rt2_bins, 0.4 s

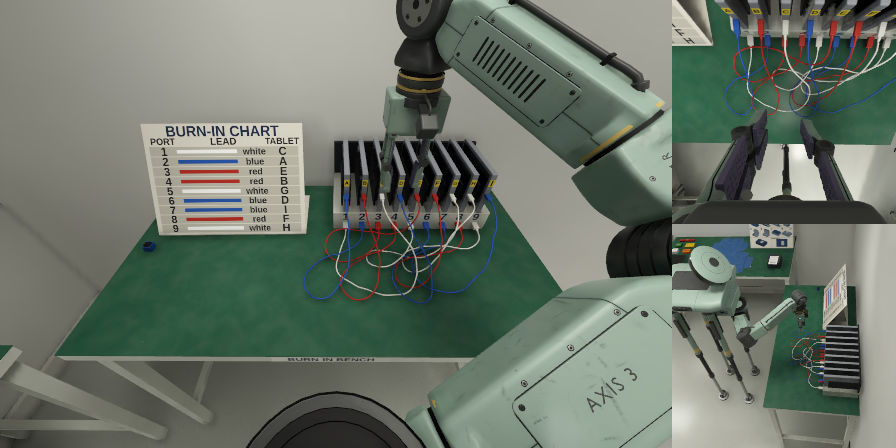R 649 -118 1080, 1 0 -100, 1 -100 0, 40. Base. Head 0 43. Camera 238 0 1351, 73 0 -69, 0 -100 0

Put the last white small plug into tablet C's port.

1 128 128 128 128 128 128 170 128 128 128 128 128
